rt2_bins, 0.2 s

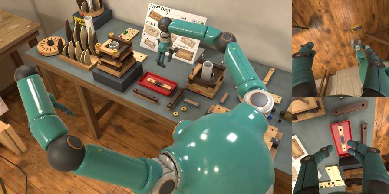R 597 -203 200, 0 -1 -100, -26 97 -1, 36, tips 0 -27 145, 12 25 146, -12 26 146. L 401 458 358, 0 -1 -100, 0 -100 1, 126, tips 0 75 145, 12 -74 147, -12 -74 147. Base. Camera -316 449 1112, 60 -34 -73, -53 -84 -5

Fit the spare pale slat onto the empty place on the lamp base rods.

0 117 108 150 128 128 110 184 128 128 128 128 128 128 128 128 128 128 128 128 128 128 128 0 128 128 128 128 128 128 128 128 128 128 128 128
